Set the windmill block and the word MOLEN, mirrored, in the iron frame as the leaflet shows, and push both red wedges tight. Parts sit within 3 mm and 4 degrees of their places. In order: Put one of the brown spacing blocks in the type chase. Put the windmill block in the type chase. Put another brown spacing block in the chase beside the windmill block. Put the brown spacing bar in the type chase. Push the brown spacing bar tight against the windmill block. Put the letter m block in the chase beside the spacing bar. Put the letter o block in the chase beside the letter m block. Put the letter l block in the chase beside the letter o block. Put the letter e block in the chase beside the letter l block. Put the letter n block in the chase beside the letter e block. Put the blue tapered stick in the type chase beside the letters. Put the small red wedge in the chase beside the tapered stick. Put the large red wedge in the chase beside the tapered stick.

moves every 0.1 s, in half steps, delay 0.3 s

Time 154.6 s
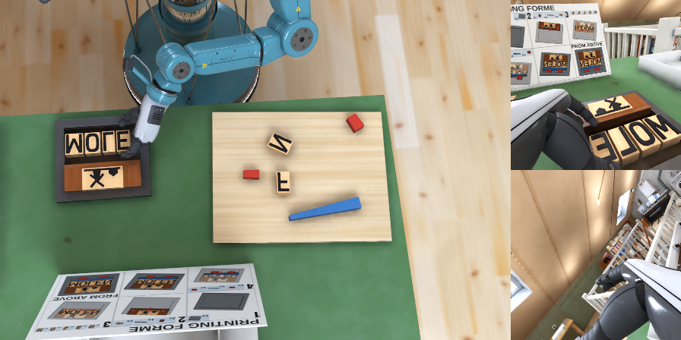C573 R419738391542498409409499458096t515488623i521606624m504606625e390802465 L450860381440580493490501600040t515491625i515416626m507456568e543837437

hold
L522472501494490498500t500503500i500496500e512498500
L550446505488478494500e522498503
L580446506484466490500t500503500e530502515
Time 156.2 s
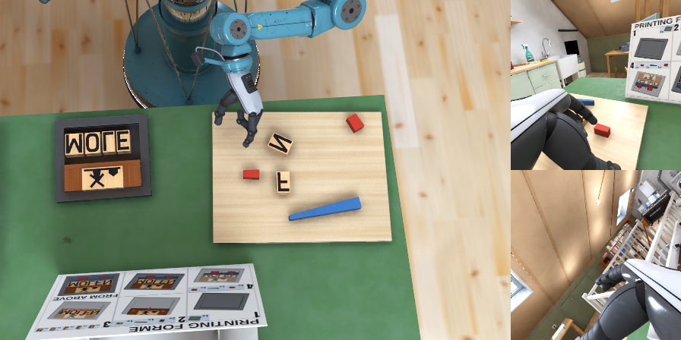C573 R419738391543498410410499457096t515488623i521606624m504606625e390802465 L514847381471581449424512564044t515494625i515412626m507456574e571832453

L546546499500486508500e511494536
L520532499
L508512500500498500500
hold
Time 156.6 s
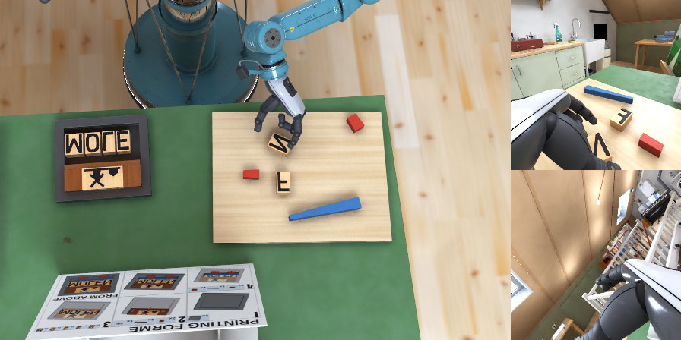C573 R419738391543498410410499457096t515488623i521606624m504606625e390802465 L534853381472579446412502547044t515494625i515412626m507456574e582826464

hold
L498498500500498500500t500498500i500501500
L498502498t500496500i500504500
L498520498500498498500t500496500
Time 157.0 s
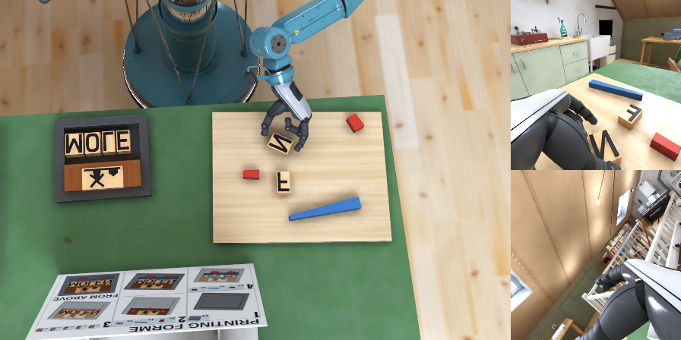C573 R419738391542498409409499458096t515488623i521606624m504606625e390802465 L538858381473579445410500543044t515494625i515412626m507456574e582826467

L498534498t500496500i500504500
L500528500t500497500i500504500
L500514500t500497500i500504500
L500506500t500497500i500504500
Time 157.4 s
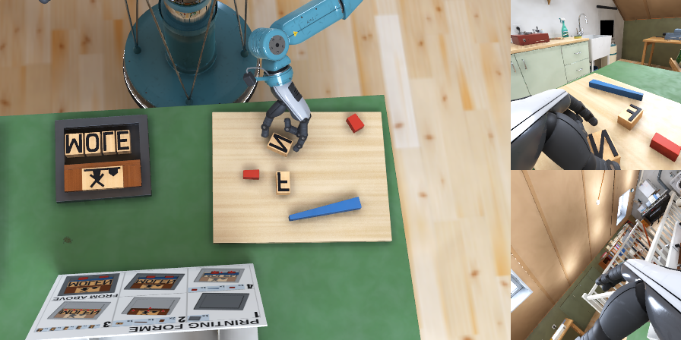C573 R419738391542498409409499458096t515488623i521606624m504606625e390802465 L538860381474579444409500542040t515491625i515415626m507456574e581827467

L500502500t500497500i500505500
Lt500496500i500505500
Lt500496500i500506500
Lt500499500i500503500
